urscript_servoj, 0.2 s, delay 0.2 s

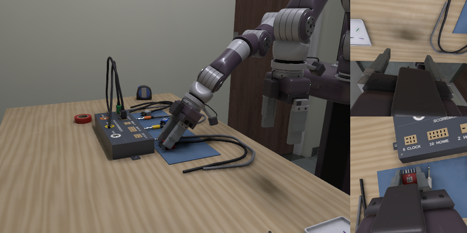R joints -34 74 25 18 -32 31 48, 668 151 24, 63 10 -77, 16 -99 0, 39. L joints 28 32 16 85 0 46 -28, 458 398 131, 1 0 -100, 0 -100 0, 94. Torso joints 679. Camera 839 950 366, -23 -92 -31, -97 24 1
servoj([-0.5976, 1.2895, 0.4295, 0.3112, -0.5652, 0.5346, 0.8428]) # right
rq_move(148) # right
servoj([0.4840, 0.5499, 0.2862, 1.4871, 0.0055, 0.8101, -0.4881]) # left
rq_move(0) # left
set_torso([0.679])

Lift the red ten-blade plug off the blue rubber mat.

servoj([-0.5916, 1.2241, 0.4256, 0.3292, -0.5564, 0.5495, 0.8206]) # right
rq_move(175) # right
servoj([0.4753, 0.5306, 0.2949, 1.5076, -0.0018, 0.7814, -0.4962]) # left
rq_move(110) # left
